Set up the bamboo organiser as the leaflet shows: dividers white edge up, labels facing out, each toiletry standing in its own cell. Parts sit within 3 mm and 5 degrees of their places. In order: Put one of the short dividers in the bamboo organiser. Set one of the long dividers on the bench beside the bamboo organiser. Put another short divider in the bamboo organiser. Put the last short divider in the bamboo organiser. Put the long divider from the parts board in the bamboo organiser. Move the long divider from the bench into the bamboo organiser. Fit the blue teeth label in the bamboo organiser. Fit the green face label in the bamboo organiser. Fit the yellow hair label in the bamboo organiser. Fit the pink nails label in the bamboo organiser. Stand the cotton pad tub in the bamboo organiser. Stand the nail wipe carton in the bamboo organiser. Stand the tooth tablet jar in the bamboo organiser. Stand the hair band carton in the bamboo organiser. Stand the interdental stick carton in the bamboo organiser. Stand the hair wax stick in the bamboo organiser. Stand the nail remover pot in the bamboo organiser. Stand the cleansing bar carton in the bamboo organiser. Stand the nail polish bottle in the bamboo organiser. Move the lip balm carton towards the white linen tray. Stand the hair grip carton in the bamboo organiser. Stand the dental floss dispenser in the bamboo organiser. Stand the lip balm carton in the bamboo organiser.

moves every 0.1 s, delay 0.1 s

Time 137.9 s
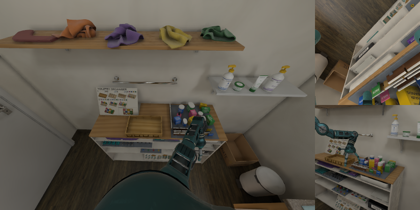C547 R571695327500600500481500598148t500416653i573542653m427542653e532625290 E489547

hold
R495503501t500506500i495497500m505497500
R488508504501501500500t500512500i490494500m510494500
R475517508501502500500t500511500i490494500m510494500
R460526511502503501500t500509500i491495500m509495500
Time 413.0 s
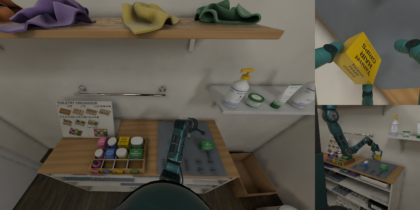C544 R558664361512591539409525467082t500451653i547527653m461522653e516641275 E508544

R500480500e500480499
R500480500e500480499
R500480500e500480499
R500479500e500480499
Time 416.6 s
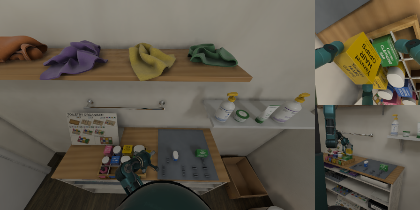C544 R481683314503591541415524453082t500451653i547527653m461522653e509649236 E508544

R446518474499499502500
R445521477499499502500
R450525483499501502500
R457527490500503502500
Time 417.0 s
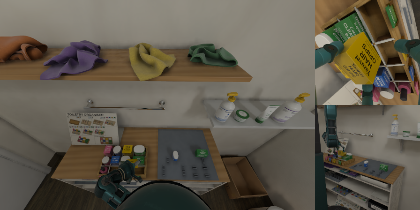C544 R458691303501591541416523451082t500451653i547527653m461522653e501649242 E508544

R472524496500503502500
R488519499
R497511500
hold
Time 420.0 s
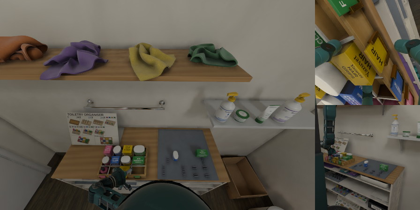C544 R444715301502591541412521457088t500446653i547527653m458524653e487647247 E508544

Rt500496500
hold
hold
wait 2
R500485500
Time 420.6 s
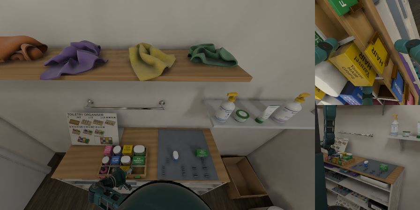C544 R444715301502591541412521457092t500442653i547527653m456526653e487647248 E508544

R500473500
R501480499
hold
hold
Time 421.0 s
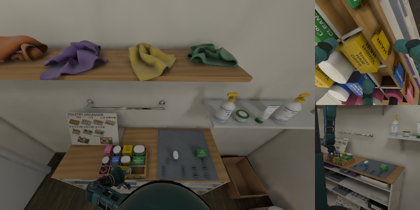C544 R444708301501591541412520457092t500442653i547527653m456526653e489647247 E508544

hold
hold
hold
R507497501500502501500t500505500i495497500m505497500
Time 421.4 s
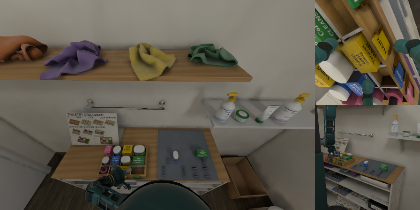C544 R444708301502591541412521457092t500442653i547527653m456526653e489647247 E508544

R517495501499505503500t500511500i490494500m510494500
R534492503497511505500t500512500i490494500m510494500
R548489507496516507500t500511500i491495500m504497500
R556490511495518508500i496497500m503498500
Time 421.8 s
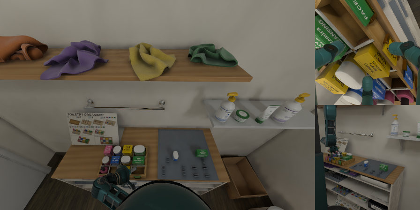C544 R452706302501592539408516465075t500451653i539523653m463521653e495648245 E508544

R557492515496519508500t500506500i497498500
R554494516496519506500t500504499i496498499m505497499
R549496517496518505500t500511497i486492496m514492496
R547497518497517505500t500502500i499500500m499500500
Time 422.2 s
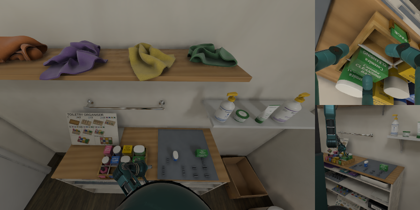C544 R479702308499595531400501494061t500460652i533519652m468519652e505649240 E508544

R547498518497517505500m496502501
R547499519497518504500
R548499521496519504500
R551499522496520504500
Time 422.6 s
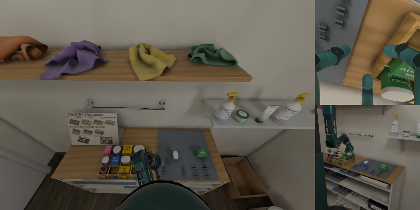C544 R500701316499597526402493521060t500462653i533519652m467519653e505649241 E508544

R554499524496521504500
R556499525495523504500
R557498525494525504500
R554497524494527504500
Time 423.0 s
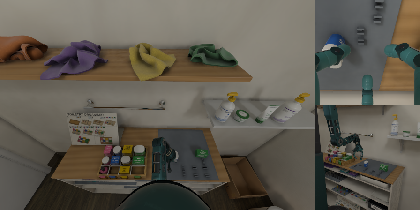C544 R523701325498598519415488552060t500462653i533519652m466519653e505648255 E508544

R548497521494526503500
R530502513496518501500
R512508505498509500500
hold
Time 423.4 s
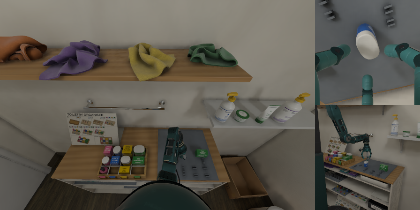C544 R540701332499599512437490577061t500462653i533519652m466519653e513642274 E508544

R499501500
R499500500
hold
hold
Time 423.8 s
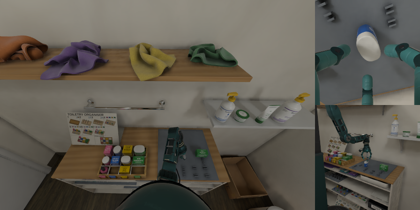C544 R540702333499599512437490577061t500462653i533519652m466519653e514641275 E508544

hold
R500509501
R500518501
R500520501
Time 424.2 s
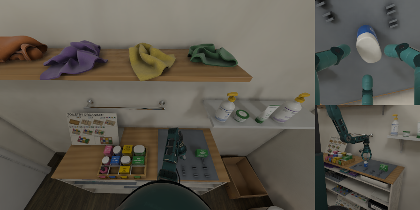C544 R540705333499599512437490577061t500462653i533519652m466519653e514641275 E508544

R500519501
R500512500
hold
hold
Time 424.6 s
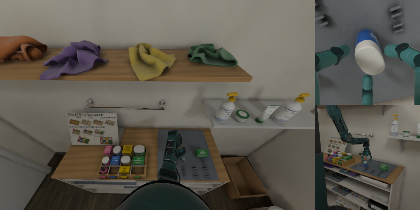C544 R540712333499599512437490577061t500462653i533519652m466519653e514640276 E508544

hold
Rt500506500i495497500m505497500
Rt500512500i490494500m510494500
Rt500512500i490494500m511494500
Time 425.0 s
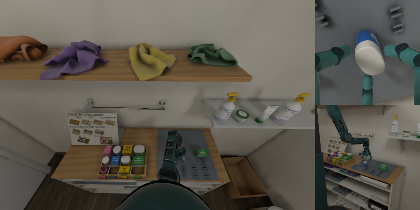C544 R540712333499599512437490577056t500464653i531518652m468518653e514641276 E508544

Rt500503499i497498499m504498499
Rt500506497i492495497m508496497
Rt500511495i486492493m513492494
Rt500513495i483490493m515491493
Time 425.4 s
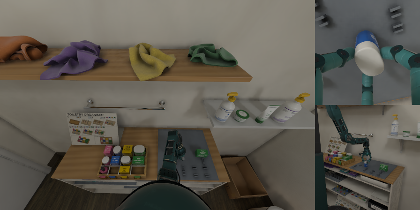C544 R540712333499599512437490577042t500471652i526515652m475514652e514641276 E508544

Rm514492494
R500498500
R500494500
R498488499500498500500
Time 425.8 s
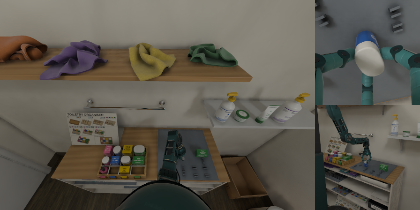C544 R540711333499599512437490577040t500472652i526515652m476514651e514641276 E508544

R493480499500495500500
R480476496501487500500
R461477492501476499500
R447481489501468499500
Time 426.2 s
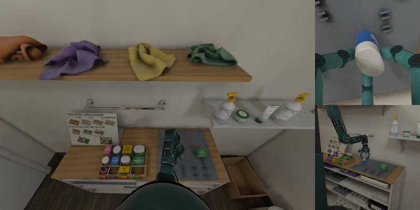C544 R534702331498599513427490567040t500472652i526515652m476514651e511643272 E508544

R441483487501466499500
R440485486501467500500
R440486487501469500500
R441487487502470500500
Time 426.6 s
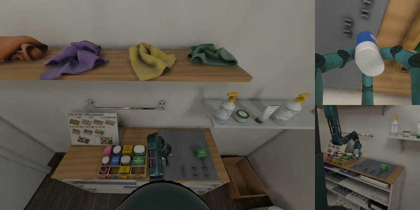C544 R509695326493599513403491524040t500472652i526515652m476514651e504647260 E508544

R441488487502471500500
R439488487501472501500
R439489487501474501500
R439491487501476501500t500511496i484489493m514493494
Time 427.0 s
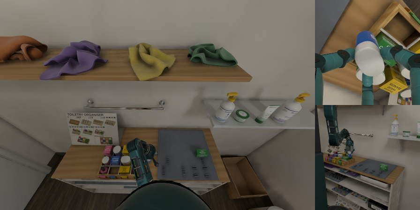C544 R482689321489599511402491481040t500472652i526515652m476514651e499648254 E508544

R439493486500477500500
R438495486500479500500i484489493m514493494
R438497486499483501500i484489493m514493495
R438502487498487501500i484489493m514493495
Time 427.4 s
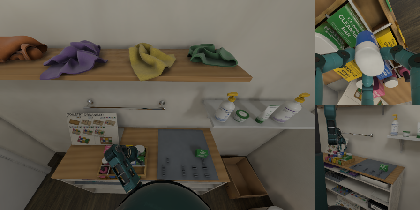C544 R455687314487599508413493451040t500472652i526515652m476514651e493647254 E508544

R439508487497491500500i484489493m514493495
R445515489496496499500i484489493m514493494
R454520493496499499500i484489493m514493494
R469522496497501500500i484489493m514493494
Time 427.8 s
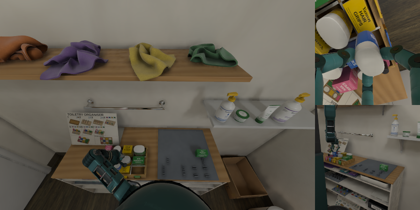C544 R431691309488599502419491442040t500472652i526515652m476514652e479643259 E508544

R486520498i484489492m514493494
R497514500i484489492m514493494
Ri484489492m514493494
Ri484489493m514493494
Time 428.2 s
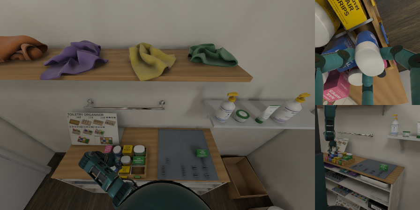C544 R425699308488599500419490443040t500472652i525515652m476514652e473640262 E508544

Ri485489493m514494494
Ri485489493m514494494
Ri485488493m514494494
R500500499i485488493m514494494
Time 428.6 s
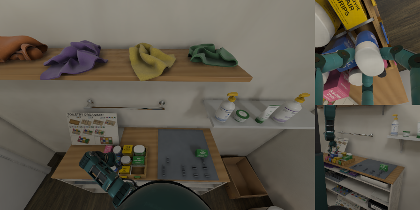C544 R425699308488599500419490443040t500472652i525515652m476514652e473640262 E508544

R500502499500499500500t500509497i487490494m512495495
R499506500500497499500t500508498i488490495m510496497
R499514501t500507498i489491495m509496497
R499523501i490491496m508497498
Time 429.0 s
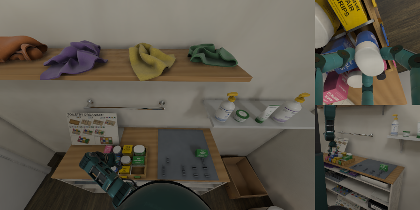C544 R424701308489599500420491441041t500472652i526515652m476514652e472640262 E508544

R500526500i490492496m508497497
R500521500t500507498i491492496m508497497
R500513500500500500500i491492496m507497497
R500506500t500506498i491492496m507498498
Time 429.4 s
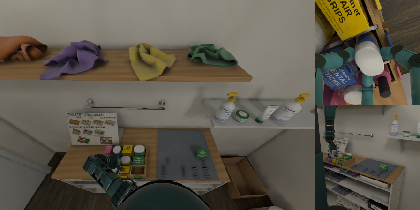C544 R424711308489599500420491441041t500472652i526515652m475514652e471639262 E508544

R500502500i491492496m507498498
R500501500i491492496m507498498
Ri491492496m507498498
Ri491492496m507498498
Ri491492496m506498498
Rt500504499i493493497m505499499
Ri494494498m504500499
Rt500503499i495494498m503500499
Ri496495498m502500499
Rt500502499i496495498m502500499
Ri496496499m502501500
Ri496496499m502501500
Rt500498500i501501500m499501500
hold
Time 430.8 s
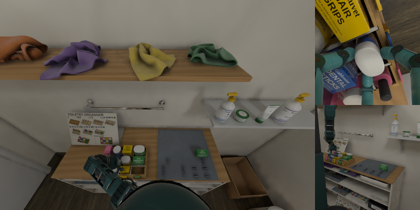C544 R424712308489599500420491441043t500471652i526515652m474515652e471639263 E508544

hold
Rt500498500i501501500m499501500
hold
Rt500498500i502501500
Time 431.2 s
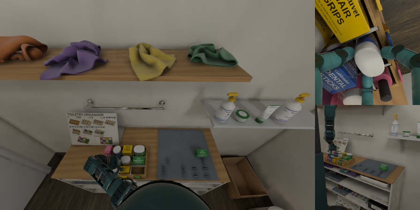C544 R424712308489599500420491441046t500469652i528516652m473515652e471639263 E508544

Rt500499500m499501500
hold
Rm499501500
Rm499501500
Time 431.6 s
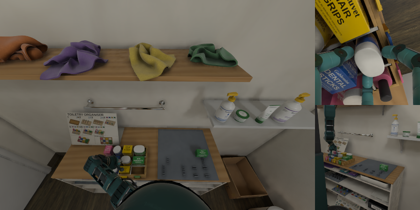C544 R424712308489599500420491441049t500467652i529517652m472516652e471639263 E508544

hold
Rm499501500
hold
Ri501500501m497502501
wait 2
Ri501501500
Ri502501500
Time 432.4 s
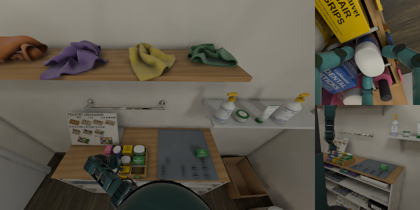C544 R424712308489599500420491441052t500467652i530517653m468518653e471639263 E508544

hold
hold
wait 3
R500487500
R500474500
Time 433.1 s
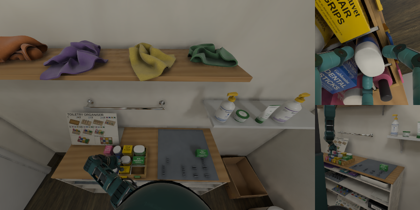C544 R424712308489599500420491441053t500467652i530517652m468518653e471639263 E508544

R500469500
R501471499i499500500
R501482499
hold
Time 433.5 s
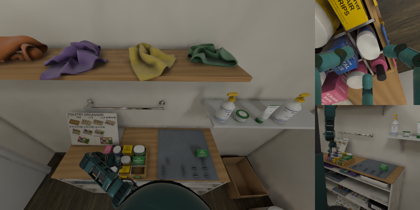C544 R424699308489599500420491441054t500467652i531518653m468518653e472640262 E508544

hold
hold
R508499502t500495501i502501500
R520497503t500490501i507504500m495503500
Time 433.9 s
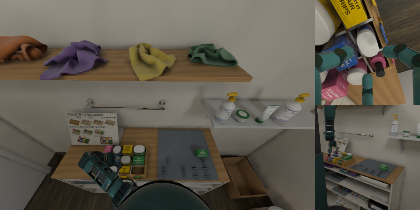C544 R425698308489599500420491441053t500467652i530518652m468518653e472640262 E508544

R537496505501501499500t500485500i511507500m490506500
R551495507502501498500t500483500i515508500m486508500
R559495507502501498500t500482500i516509500m484509500
R562496508501502498500t500482500i516509500m483510500
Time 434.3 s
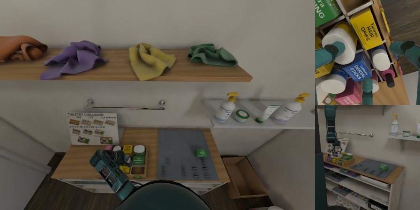C544 R443696311491600502419493441082t500450653i543525653m458524653e482644258 E508544

R563498508501502499500
R563498508502502498500
R562499508502502498500
R562500509502502498500
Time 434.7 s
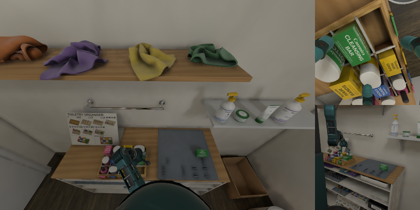C544 R470695314492600504418496444113t500435653i556532653m444533653e497648251 E508544

R563500509502502498500
R563500508502502498500
R562501509502502498500
R562501509502502498500
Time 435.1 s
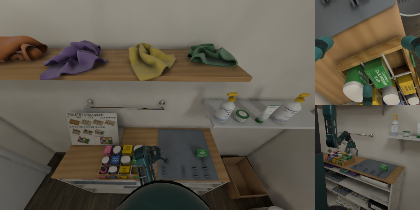C544 R498695318494600506416498446114t500435653i556532653m443533653e504649243 E508544

R563501509502502498500
R563502509502502498500
R563502509502502498500
R563502510502502498500
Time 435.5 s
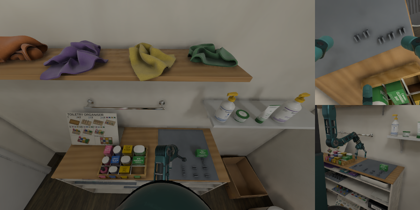C544 R526695321495600508414500448114t500435653i556532653m443533653e505649242 E508544

R563502510502502498500
R563503510502502498500
R563503510502502498500
R563504510502502498500
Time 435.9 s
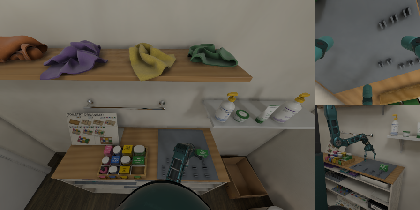C544 R550696325497599510413502450114t500435653i556532653m443533653e509648250 E508544

R564504510502502498500
R563505509502502498500
R559508509502502498500
R550512508
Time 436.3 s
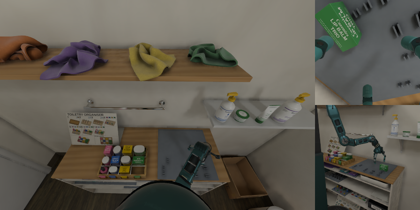C544 R581699328499599513412505453114t500435653i556532653m443533653e521645261 E508544

R531514506501501499500
R512514504
R502509502
hold
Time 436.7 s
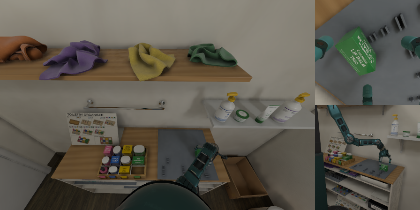C544 R592705330500599514411506454114t500435653i556532653m443533653e530641267 E508544

hold
hold
hold
hold
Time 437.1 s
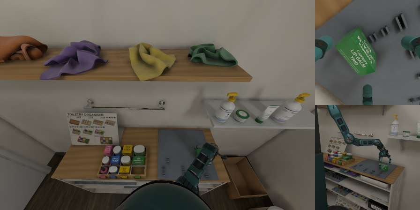C544 R592705330500599514411507455114t500435653i556532653m443533653e531641267 E508544

R500507500
R500513499
R500515499
R500514500
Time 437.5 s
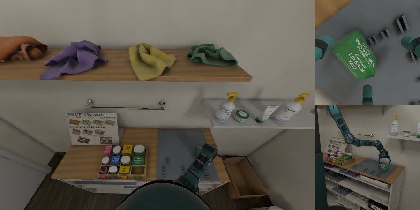C544 R592708330500599514411507454114t500435653i556532653m443533653e531640267 E508544

R500508500500501499500
R500502500
R499500500500500500500
hold
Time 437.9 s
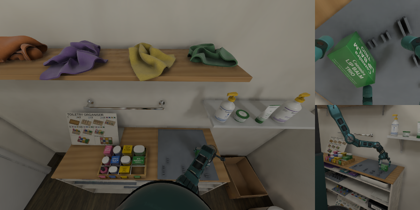C544 R592711330501599514411507455114t500435653i556532653m443533653e531640268 E508544

hold
Rt500507500i499499500m508495500
Rm509495500
Rt500506500m509495500
hold
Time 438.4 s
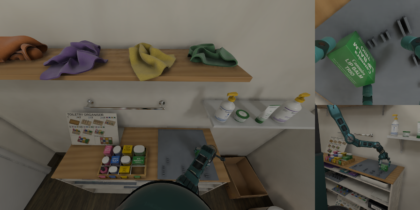C544 R592712330501599514411507455106t500440653i555532653m449530653e531640268 E508544

Rm503498500
Rt500505499m505497499
Rt500508498m506496498
Rt500510498m507496498
hold
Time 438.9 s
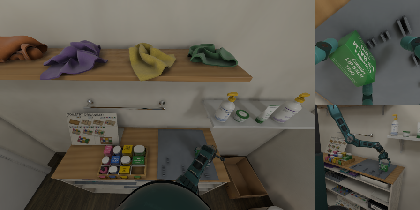C544 R592712330501599514411507455101t500443652i555532653m452528652e531640268 E508544

Rt500508500m509495500
Rt500506501m511494500
hold
R500499500
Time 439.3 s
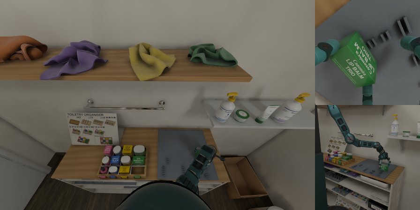C544 R592712330501599514411507455100t500444652i555532653m452528652e531640268 E508544

R500496500
R499492500
R495484499
R488477497
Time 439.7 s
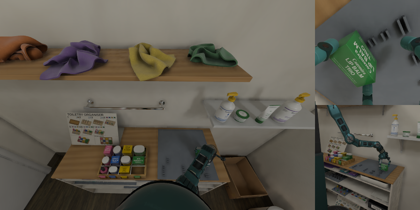C544 R592710330501599514411507455100t500443652i555532653m453527652e531640267 E508544

R471477492
R454481487
R444486484499499500500
R440488483
